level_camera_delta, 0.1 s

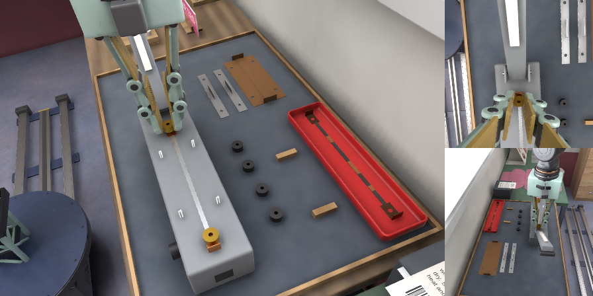R -129 358 422, 0 100 0, 99 0 15, 17. Camera 1245, -8 72 69, 99 11 0

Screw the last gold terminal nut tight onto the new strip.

R500500500500541500483
